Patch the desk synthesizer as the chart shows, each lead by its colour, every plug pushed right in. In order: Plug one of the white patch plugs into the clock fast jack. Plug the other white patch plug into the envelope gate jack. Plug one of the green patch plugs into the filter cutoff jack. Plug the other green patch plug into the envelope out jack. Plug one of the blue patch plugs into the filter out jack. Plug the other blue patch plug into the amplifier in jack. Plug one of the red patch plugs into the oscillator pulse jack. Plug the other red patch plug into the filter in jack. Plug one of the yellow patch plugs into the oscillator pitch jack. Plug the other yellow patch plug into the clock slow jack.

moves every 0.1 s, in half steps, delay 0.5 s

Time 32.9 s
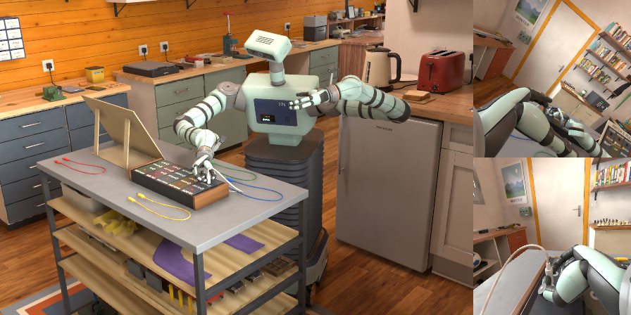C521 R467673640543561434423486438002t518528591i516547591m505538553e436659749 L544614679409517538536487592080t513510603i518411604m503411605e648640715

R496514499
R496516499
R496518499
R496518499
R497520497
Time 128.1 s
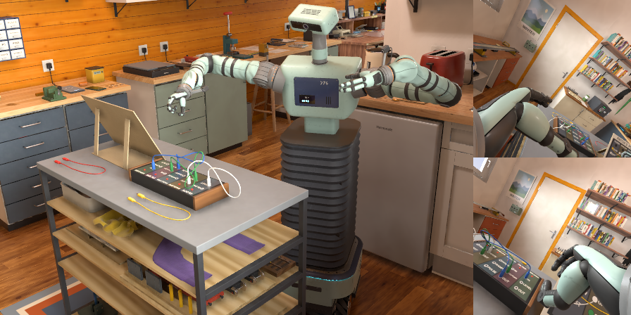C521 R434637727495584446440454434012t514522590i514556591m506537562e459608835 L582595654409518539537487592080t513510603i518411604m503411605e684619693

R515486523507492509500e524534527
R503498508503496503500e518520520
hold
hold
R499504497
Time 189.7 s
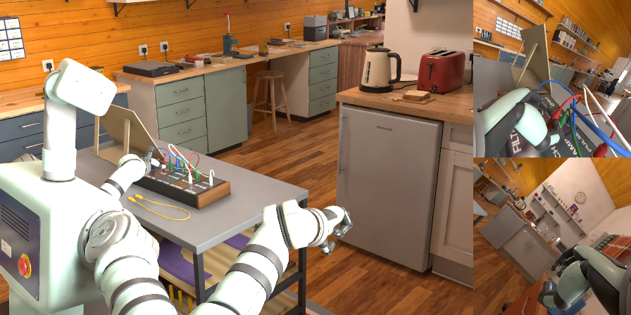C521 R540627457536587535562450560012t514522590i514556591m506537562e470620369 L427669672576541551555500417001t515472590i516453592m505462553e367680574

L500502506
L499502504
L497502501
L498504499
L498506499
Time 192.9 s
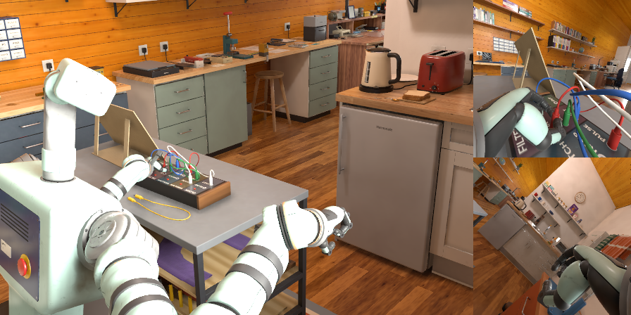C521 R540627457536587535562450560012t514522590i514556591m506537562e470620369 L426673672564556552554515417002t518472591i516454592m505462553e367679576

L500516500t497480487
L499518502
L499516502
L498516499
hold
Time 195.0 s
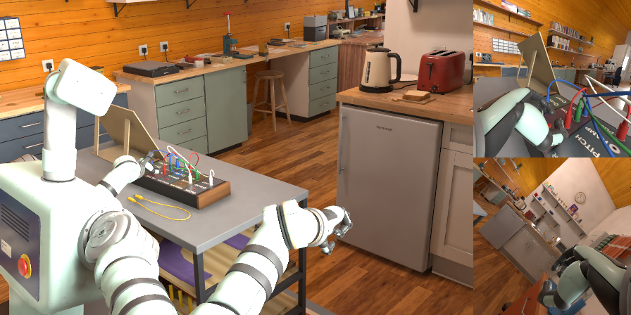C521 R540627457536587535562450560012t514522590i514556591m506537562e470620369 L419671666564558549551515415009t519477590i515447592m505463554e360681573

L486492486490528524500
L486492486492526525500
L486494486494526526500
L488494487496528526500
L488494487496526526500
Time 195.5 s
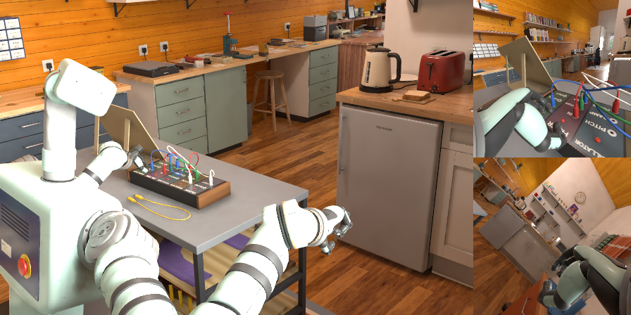C521 R540627457536587535562450560012t514522590i514556591m506537562e470620369 L413668661560575528527513405011t515478590i515444592m505463562e350676578

L489494485499526525500
L491496486499526523500
L491496486500526526500
L491496486502528527500
L491496486503528525500
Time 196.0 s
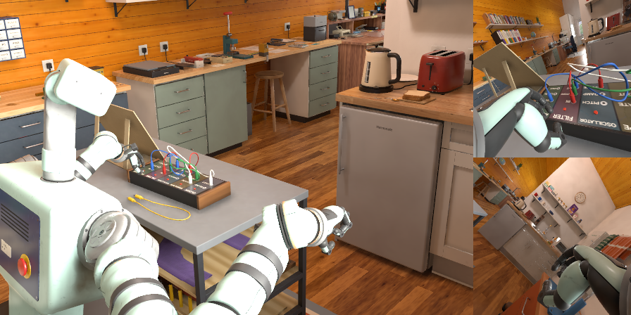C521 R540627457536587535562450560012t514522590i514556591m506537562e470620369 L410668657544589510499511401011t515478590i515444592m505463562e342668584

L491498486504526523500
L491498486506526524500
L491498486508528523500
L490498483510528523500
L490498483510526523500
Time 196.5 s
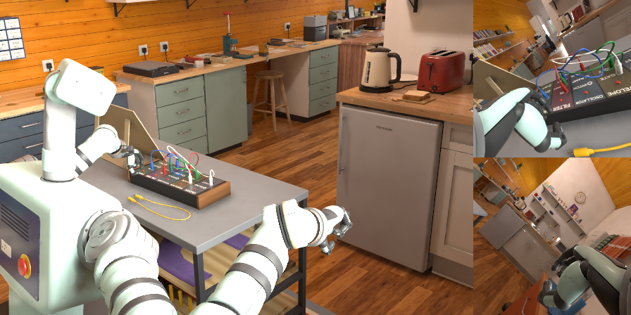C521 R540627457536587535562450560012t514522590i514556591m506537562e470620369 L407667653522597503472509404011t515478590i515444592m505463562e338661588

L491500486511526522500
L491502486513526520500
L490504483513526520500
L490504483514528519500
L491506484516528519500
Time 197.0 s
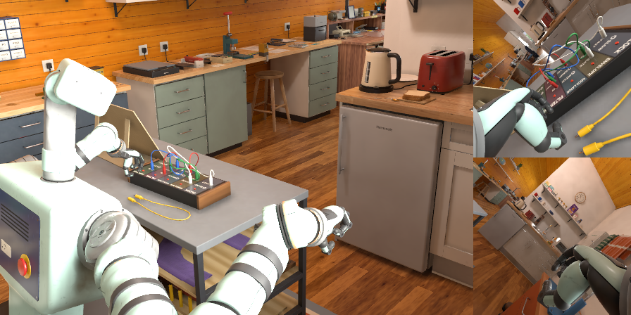C521 R540627457536587535562450560012t514522590i514556591m506537562e470620369 L404668649501600508447507416011t515478590i515444592m505463562e334656589

L493510484517526517500
L493514486518526516500
L494516489519528516500
L495520491520528514500
L496522494519526512500
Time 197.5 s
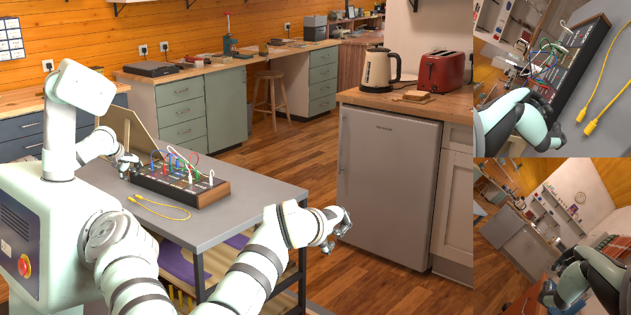C521 R540627457536587535562450560012t514522590i514556591m506537562e470620369 L401669645485596523426505433011t515478590i515444592m505463562e330654588

L497524497515520510500
L499526497512514507500
L498524499507508503500
L498518499e503516488
L498508499
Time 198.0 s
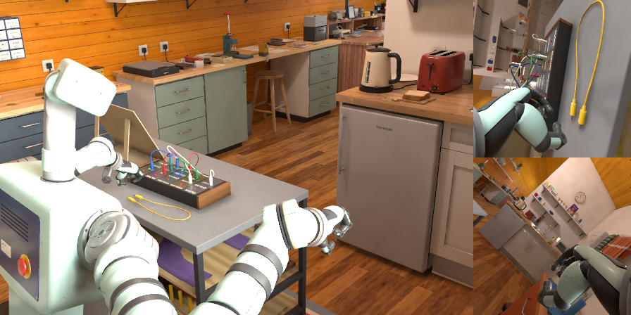C521 R540627457536587535562450560012t514522590i514556591m506537562e470620369 L399674643480587545411503455011t515478590i515444592m505463562e325656584

hold
hold
hold
hold
L500512496500502500500
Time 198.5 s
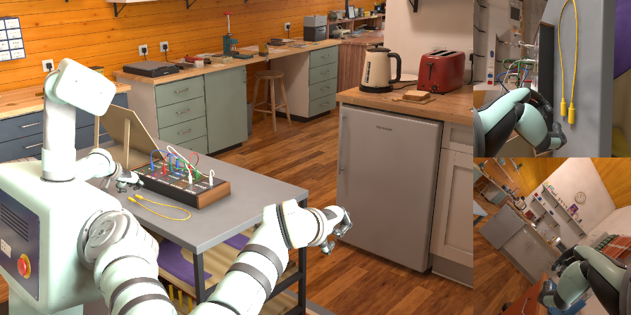C521 R540627457536587535562450560012t514522590i514556591m506537562e470620369 L399680643481583553407502464011t515478590i515444592m505463562e323659580

L500528494
L498534495500502500500
L497532497
L499524497
L501512498
L500504500
L498500499
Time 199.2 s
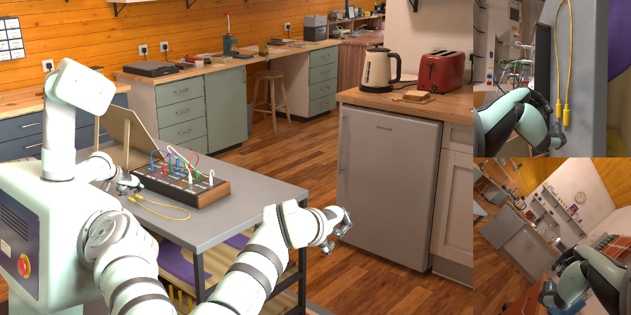C521 R540627457536587535562450560012t514522590i514556591m506537562e470620369 L399684642481583553407502464011t515478590i515444592m505463562e323661578

hold
hold
Li499499500
hold
L498500499t500501501
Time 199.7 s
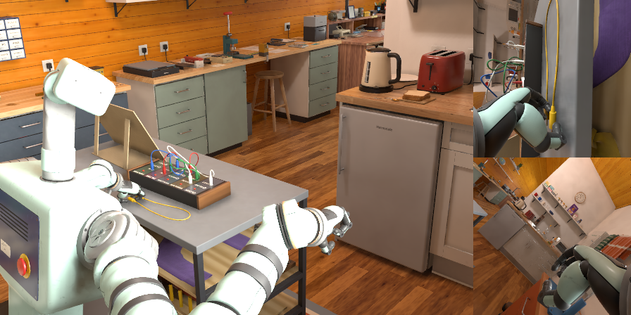C521 R540627457536587535562450560012t514522590i514556591m506537562e470620369 L399689642482583553406502465011t514478590i515444592m505463562e323664576

hold
Lt500498501i500503500
L499500502t501495500i501505500
L501498503
Li501505500
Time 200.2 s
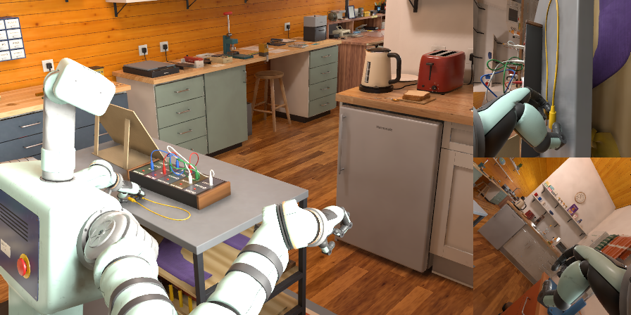C521 R540627457536587535562450560012t514522590i514556591m506537562e470620369 L399689642482583553406502465011t514477590i514443592m505463562e323664576

Li500505500
Li500505500
Lt500503500i500501500
Lt500497498i501504497m500500499
L498498499t501490495i502509494m500500497
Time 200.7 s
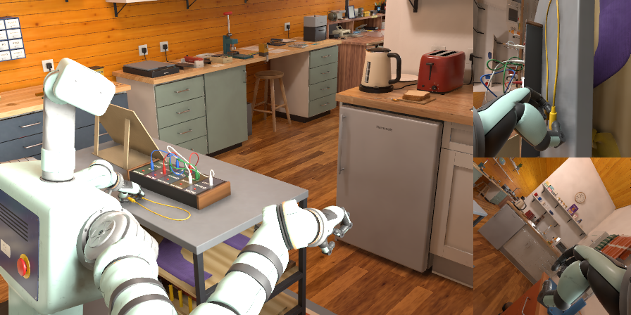C521 R540627457536587535562450560012t514522590i514556591m506537562e470620369 L400689642482583553406502465006t514474590i515447592m505463562e323664576

L497488497t502486493i503513492
L497476497t501492496i501507496m500500497
L496458499498498499500t501494498i501505499m500500497
L498444499494496498500
L500438500485486494500m500500497
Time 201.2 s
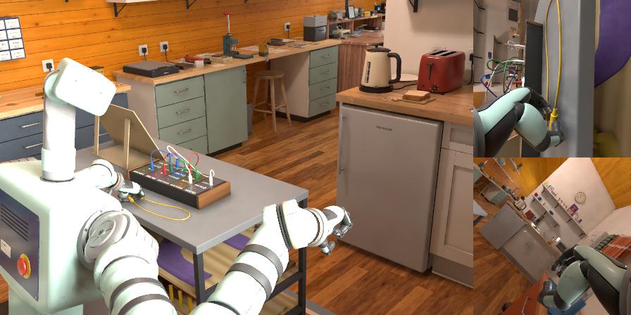C521 R540627457536587535562450560012t514522590i514556591m506537562e470620369 L400689642482583553406502465004t515474590i515451591m505463562e324664576

L501436503478476489500t501493497i501506498
L503440503475472488500
L505446504474470485500i501507497m500500498
L507448505474470483500
L510452506477472482500e526476527
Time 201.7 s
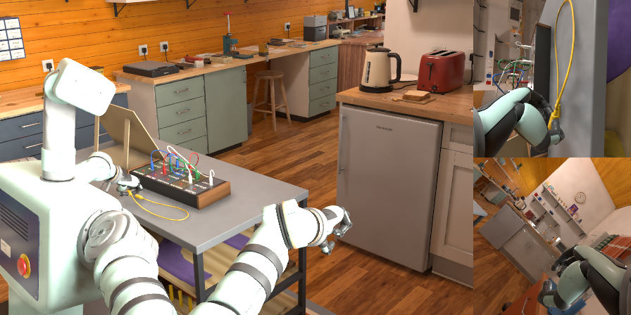C521 R540627457536587535562450560012t514522590i514556591m506537562e470620369 L400682642481584551407502464002t515472590i516452591m505463557e323660579

L515458506478472480500m500499499
L519462507478472480500
L520464508480472479500
L522468509483472478500
L524472510484472476500t501491496i501508496
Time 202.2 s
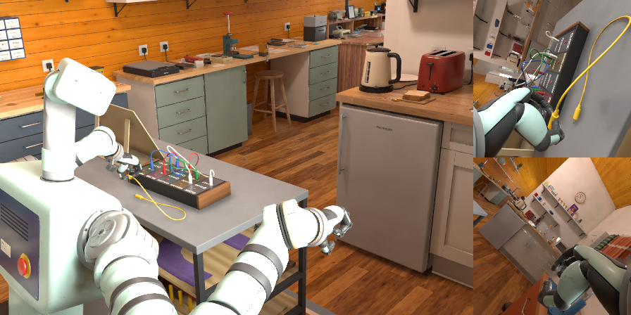C521 R540627457536587535562450560012t514522590i514556591m506537562e470620369 L401667642483595525420501441002t515472590i516453591m505463554e328651588

L526474510484472474500i501507496
L526476510484472474500t501490495i502508495
L528478511487472473500t501488494i502510494
L529482509490470472500t501487493i502511493e526514506
L530486510491470473500t502486492i501513492
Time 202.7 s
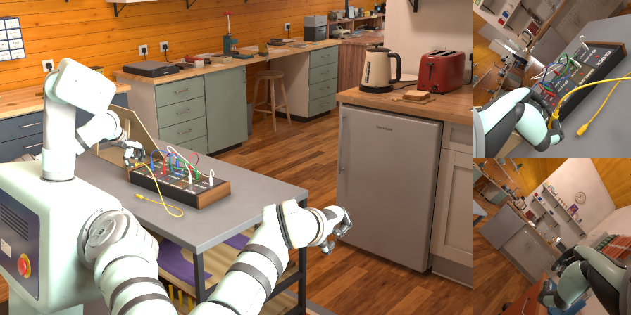C521 R540627457536587535562450560012t514522590i514556591m506537562e470620369 L407658644498600503439501421002t515472590i516453591m505462553e334645594

L530494510492472471500t503485491i501514491
L529502509492472471500t503485492
L523514507495472470500
L516526504497472471500
L508534501498470471500t502487493i502512493
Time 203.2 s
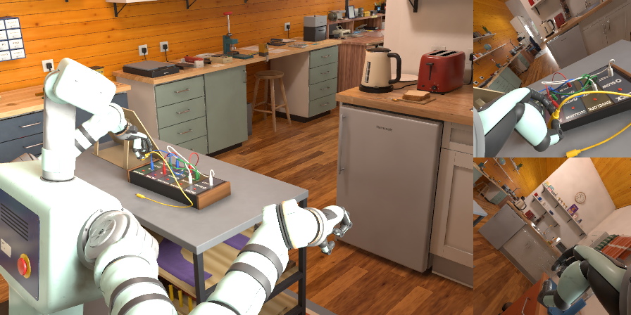C521 R540627457536587535562450560012t514522590i514556591m506537562e470620369 L416652647523597491463500407001t514472590i517453591m505462553e340645597

L504538501499470470500t502492496i501508496m500500499
L502540501501472470500t502494497i501506497
L504542501503472471500t502492496i501508496
L512540507505472472500t501493496i501507496
L521536513505470472500t501491496
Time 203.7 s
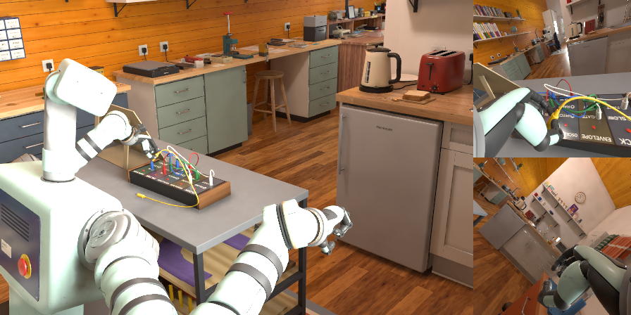C521 R540627457536587535562450560012t514522590i514556591m506537562e470620369 L424655649550586495489500401001t514471590i516453591m505462553e344654594

L531526521507470471500t502490495i502509495
L539514526508472473500t502488494i502510494
L540506524508478480500t502487493i502512493
L536500523506484485500t502486492i502513491
L527496519504490491500t502485492i501515491
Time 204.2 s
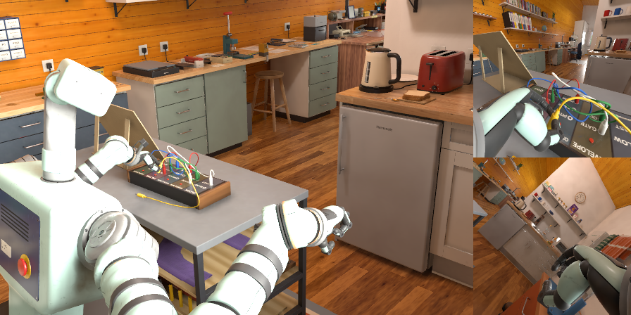C521 R540627457536587535562450560012t514522590i514556591m506537562e470620369 L427665651571569512517500401002t515472590i515453592m505462552e346669584

L518496514
L509496506t502488495i502511494
L501496503t502492497i501508496
hold
L498496499
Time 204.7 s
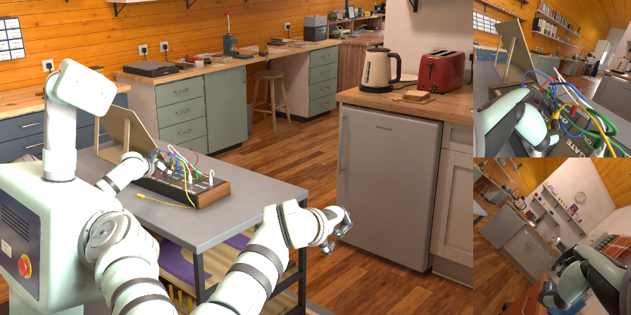C521 R540627457536587535562450560012t514522590i514556591m506537562e470620369 L437669658579551532538499408001t514471590i517453592m505462552e360678578

hold
hold
hold
L501498503
L505500504
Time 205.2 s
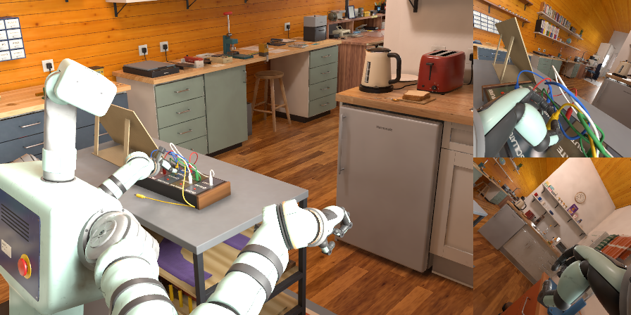C521 R540627457536587535562450560012t514522590i514556591m506537562e470620369 L440669660580550534540500408002t513472591i515453592m505462552e363677578

L505502504
L502502501
L498504499
L496506499
L498506499
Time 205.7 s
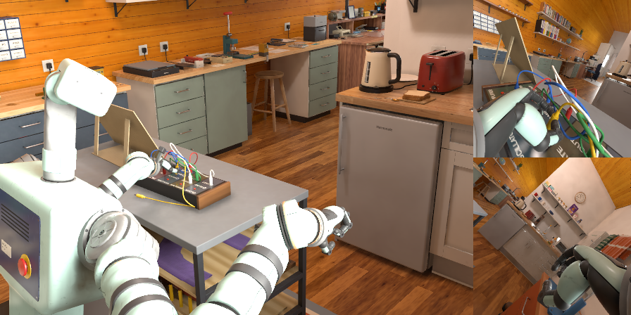C521 R540627457536587535562450560012t514522590i514556591m506537562e470620369 L440669661580550534540500408002t514472591i515453592m505462552e364677578

L498504499501500503500
L496502499504500510500t502491496i502509495
L492500499508498518500t502489495i502510494m500500501
L492500499510498523500t502487494i503512493
L492500499510498523500t501486493i502513492
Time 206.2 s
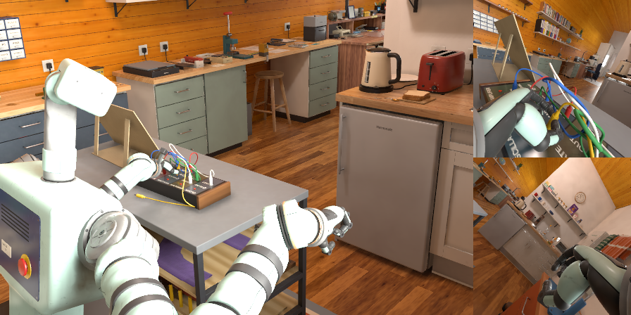C521 R540627457536587535562450560012t514522590i514556591m506537562e470620369 L441671661580550534540499408002t514472591i515453592m505462552e364677578

Lt501484492i503514491
L494500500502500505500t501483490i504515489
hold
hold
Li503515490
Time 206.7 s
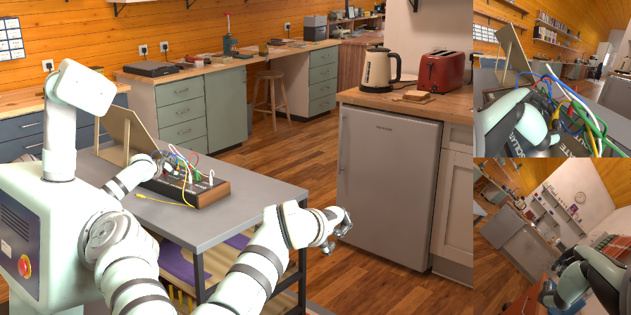C521 R540627457536587535562450560012t514522590i514556591m506537562e470620369 L440671661573557538540509409002t516472591i516453592m505462553e364677578

hold
hold
Lt501479487i504518487
Lt501478486i504519486
L496500499
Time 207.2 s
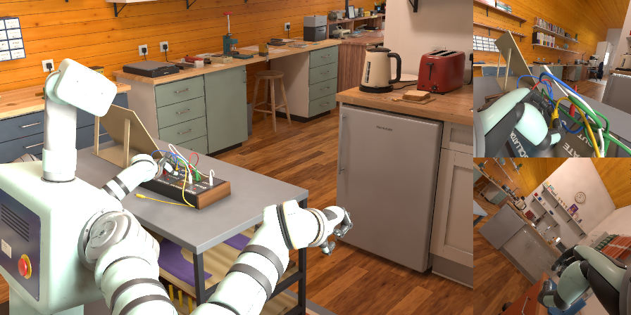C521 R540627457536587535562450560012t514522590i514556591m506537562e470620369 L439672661569560540539514409002t517472591i515453592m505462553e364677579

L496504499
L496506499
L498508499
L498510499
L496510499
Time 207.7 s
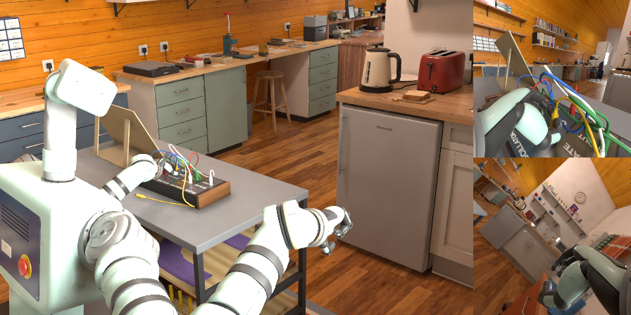C521 R540627457536587535562450560012t514522590i514556591m506537562e470620369 L439672661569560540540514409002t517472591i516453592m505462553e364677579

L498512499
L498512499
L498512499
L500514500e496498500
L500516500
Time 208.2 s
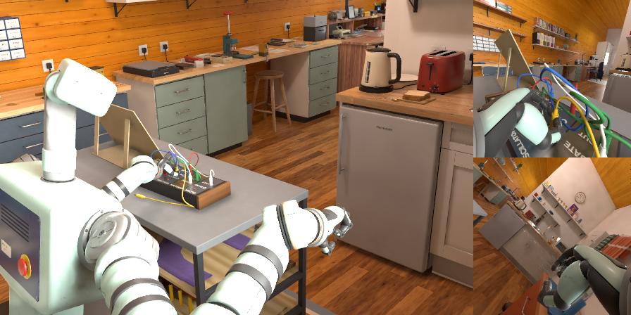C521 R540627457536587535562450560012t514522590i514556591m506537562e470620369 L439673661569560540540515409001t518472591i516453592m505462553e364677578

L498516499
L500518500
L500514500
hold
hold
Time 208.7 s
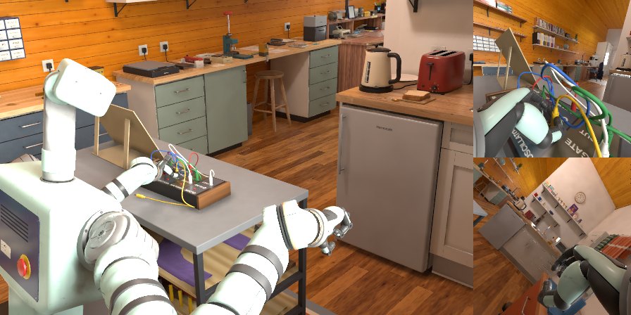C521 R540627457536587535562450560012t514522590i514556591m506537562e470620369 L439674661569560540540515409001t520471591i515453592m505462553e363677578

hold
hold
Lt499480487
L500506500t498490495i502510495
L498498499500500500500t500501500i500501500
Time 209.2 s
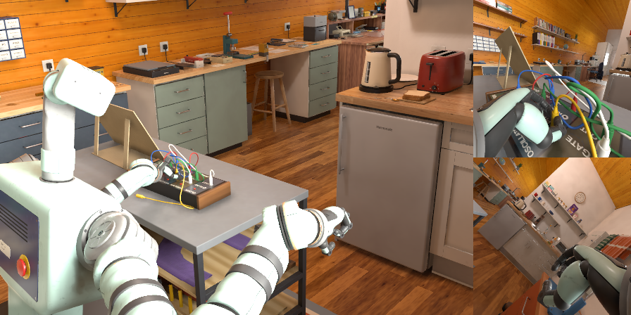C521 R540627456536587535562450560012t514522590i514556591m506537562e470620369 L439675661569560540540515409001t520471591i515453592m505462553e363677578

L498494499i500499500
L496494499t500502500i499498500
L481490488t500502500i499498500
L463484479t500503500i499497500
L451476472498504506500t498506500i499492499m500501504
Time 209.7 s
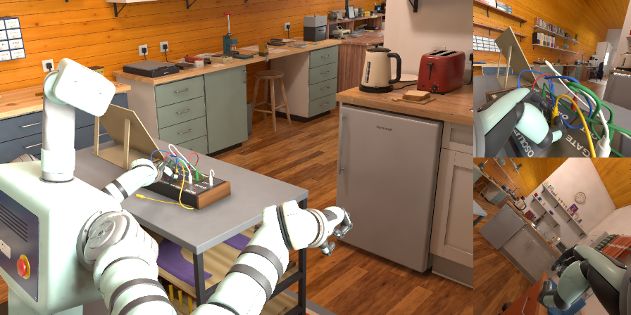C521 R540627456536587535562450560012t514522590i514556591m506537562e470620369 L439675661569560540540515409001t521471591i516453592m505462553e363677578

L449472471494508515500t496504500i499493499m500501506e455490504
L461474480489510522500t495502499m500501506e467478519
L475480488486514529500t496500500m500500505
L480484490486516531500t498500500m500500504
L480486492487516532500t499500500
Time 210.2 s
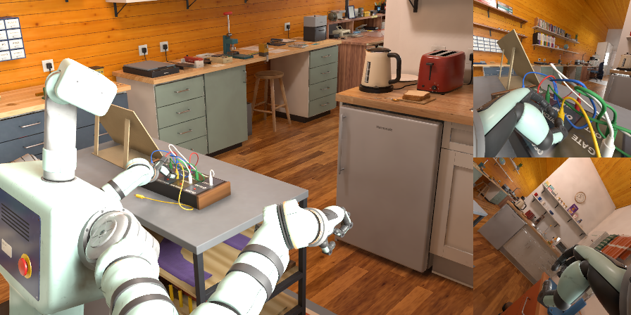C521 R540627457536587535562450560012t514522590i514556591m506537562e470620369 L435673658569560540540515409005t520474591i515450593m505462553e359679576

L480488492489516532500
L479492494489516532500
L481492494492516531500
L481494494494516532500
L483496495494516532500
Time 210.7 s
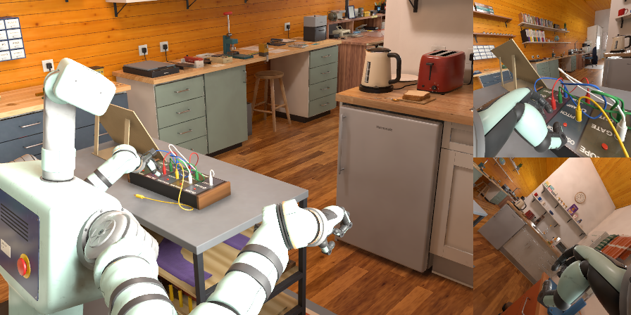C521 R540627457536587535562450560012t514522590i514556591m506537562e470620369 L425669653558577527527514405012t515478591i514443592m505463561e352674581

L483494495496516533500
L483496495498516533500
L483496495498516533500
L482498497498516532500
L483500495500516532500
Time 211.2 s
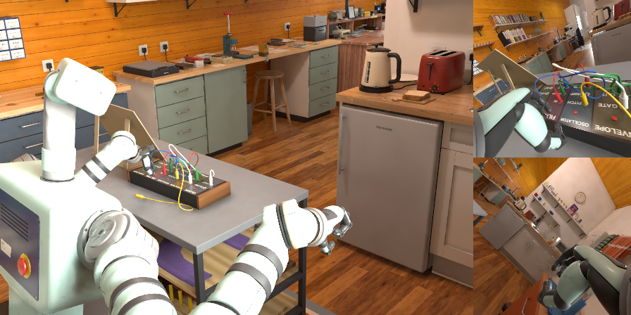C521 R540627457536587535562450560012t514522590i514556591m506537562e470620369 L419667651535593513508511401012t515478590i514443592m505463562e351667587

L483498495502516533500
L483500495503516531500
L481502494503516531500
L483504495505516532500
L484508496507518531500
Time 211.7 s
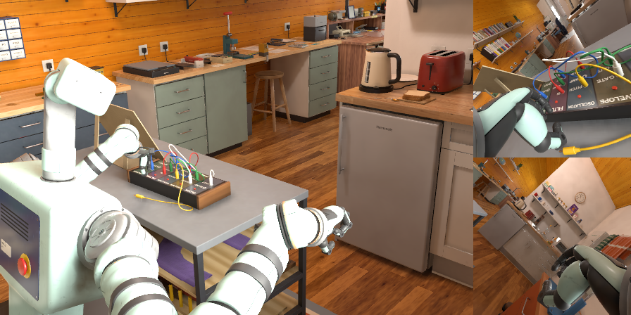C521 R540627457536587535562450560012t514522590i514556591m506537562e470620369 L414668650506599508489509401012t515478590i514443592m505463562e351661591

L484510496507518531500
L487514495507516531500
L491518496510516530500
L495522496510518530500
L497524497510518528500
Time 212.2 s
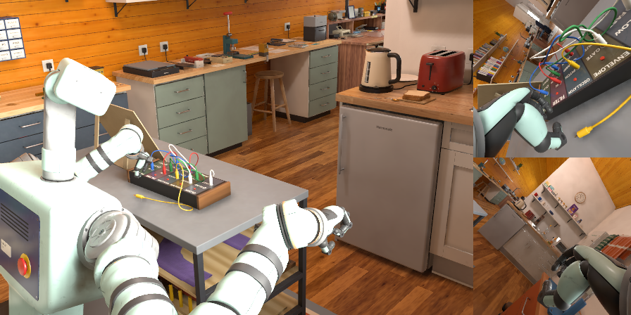C521 R540627457536587535562450560012t514522590i514556591m506537562e470620369 L409668649477597513472506404012t515478590i514443592m505463562e349657593

L497526497511514522500
L498526499507510516500
L498522499
L498518499501502503500
L498510499
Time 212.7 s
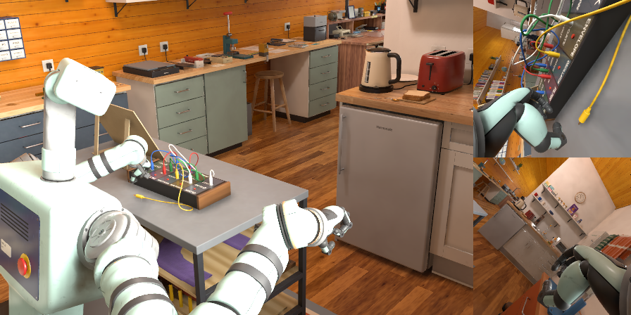C521 R540627457536587535562450560012t514522590i514556591m506537562e470620369 L405673648453584526455503411012t515478590i514443592m505463562e347655594

hold
hold
hold
hold
hold
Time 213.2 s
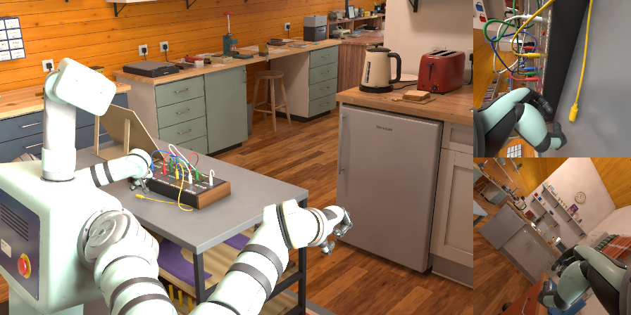C521 R540627457536587535562450560012t514522590i514556591m506537562e470620369 L405680648445576535448502415012t515478590i514443592m505463562e346656593

L501512498501498498500e499500502
L501528498
L501532498
L501530498498500499500
L499524497
L498514499
L498504499501500498500
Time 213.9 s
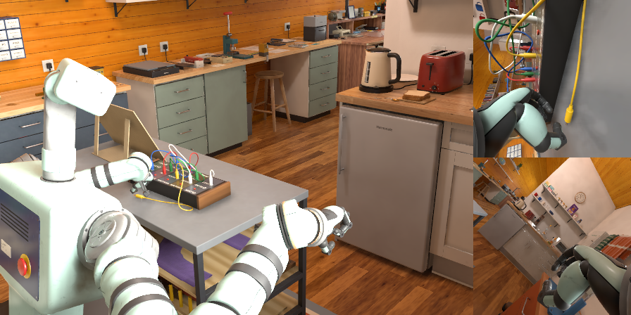C521 R540627457536587535562450560012t514522590i514556591m506537562e470620369 L405683648446576535448502414012t515478590i514443592m505463562e346656593

L498500499
hold
hold
Li500501500
hold
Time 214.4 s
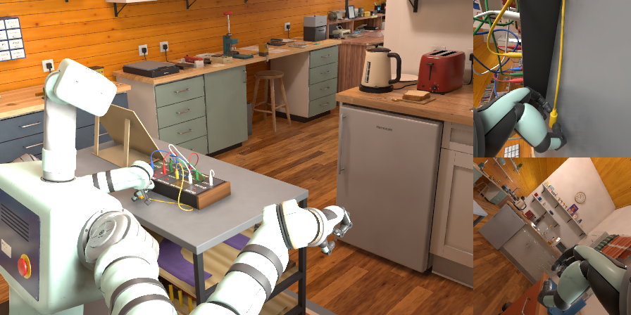C521 R540627457536587535562450560012t514522590i514556591m506537562e470620369 L405689648446577534448502414012t514478590i514443592m505463562e346658592

Lt501501501
hold
Lt501498501i500503500
L497498501t501496500i501505500
L499498504
Lt501496500i501505500
Li500505500
Li500505500
Lt500498500i500505500
Lt500500499i500502499
L496498499t501494496i501507495m500500498
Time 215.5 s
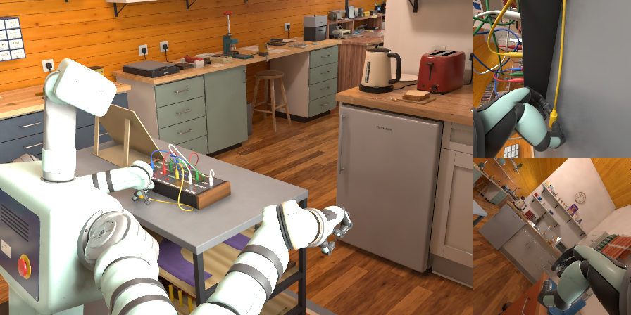C521 R540627457536587535562450560012t514522590i514556591m506537562e470620369 L405689649446577534448502414007t514475590i515447591m505463562e346658592

L497490497t502488493i503512492m500500497
L500478496i502511493
L500460494499498497500t501493497i502507496m500500497
L500444494496496494500t500495498i500505498
L504434495493490486500i499505497m500500497
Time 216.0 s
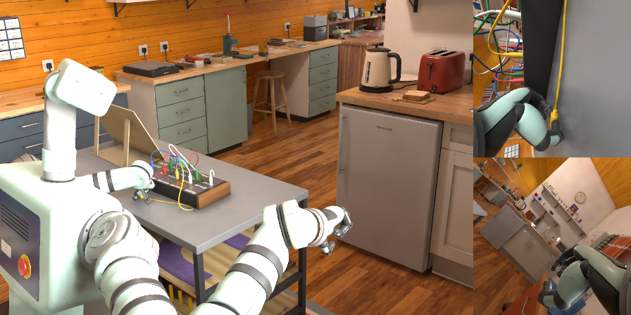C521 R540627457536587535562450560012t514522590i514556591m506537562e470620369 L406689649446577534448502414003t514473590i515452592m505463562e346658592

L507432494488484476500t501493497i500507496e520492508
L513436490485484473500t501491496i502508495m500500497
L517444485487482473500t501490495i502509494
L522454483488482471500t501488494i502511493m500500498
L527462481490482470500t501490495i501510494m500499498
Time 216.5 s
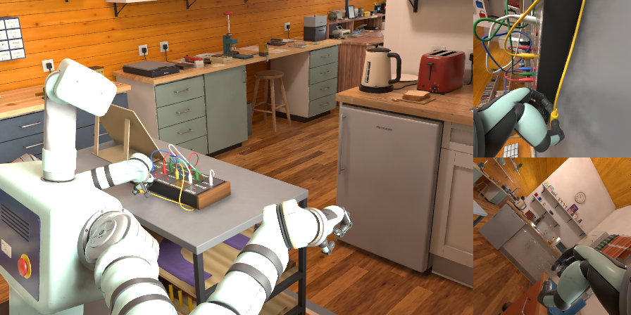C521 R540627457536587535562450560012t514522590i514556591m506537562e470620369 L406682648448579533450502414002t515472589i517452591m505463558e346657593

L530468479490482470500t501494498i501506497
L530472478490482470500t501496498i499505497
L530476478492482471500
L532478478493482469500
L532482478493482469500t501492497i501506497
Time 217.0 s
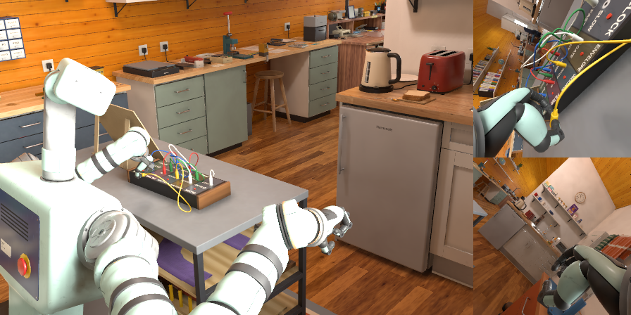C521 R540627457536587535562450560012t514522590i514556591m506537562e470620369 L411667644465593515464502407002t515472590i516452591m506463554e354657594

L532484480495482470500
L533484481497482469500
L534486484497482469500
L536490486497482469500
L537492487500484468500
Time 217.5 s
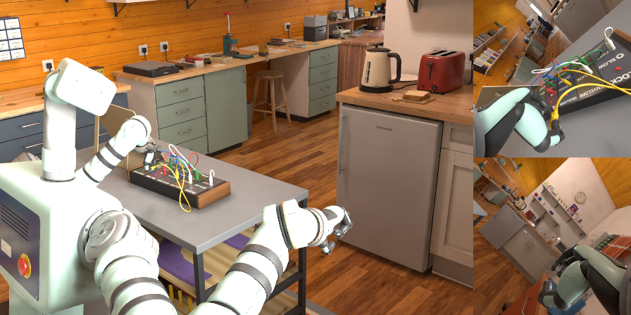C521 R540627457536587535562450560012t514522590i514556591m506537562e470620369 L421660638492600503481502402003t515473590i515453591m506462553e363660593

L539494488502484468500t501493497i501507497
L540498490502482468500
L540502492504482469500t501492496
L541504495504482467500t501490496i502509495
L543508495506482468500t501489495i502510494
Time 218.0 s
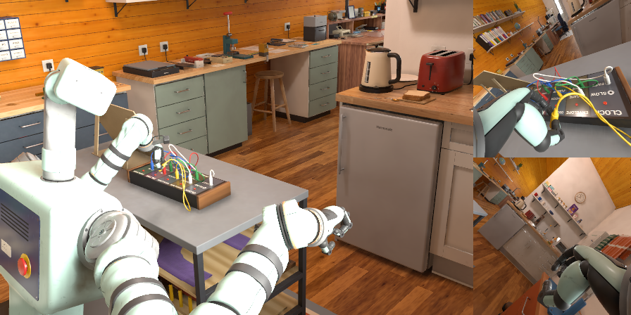C521 R540627457536587535562450560012t514522590i514556591m506537562e470620369 L431657633521598500499500400003t515473590i515452591m506462553e370664590

L542512497506482468500t501487494i502512493
L541520499506482468500t501486493i502513492
L538530502508482469500t502485492i502514491e493518484
L532540506510482470500i502514490e484518485
L527546513511484472500
